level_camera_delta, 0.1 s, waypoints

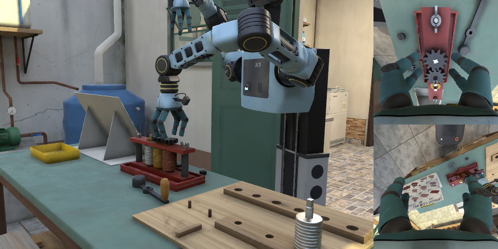R -26 -166 1466, 0 100 0, 31 0 -95, 112, tips 19 -66 131, 19 66 131, -19 66 131, -19 -66 131. L -57 202 1125, 0 100 0, -73 0 -68, 56, tips 18 36 130, 19 -36 131, -19 -36 131, -19 36 131. Base. Camera 363, 0 15 99, 100 0 0

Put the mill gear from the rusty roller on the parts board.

R500500500 L500513500500500500501i500500500m500499500r500501500 B501499500
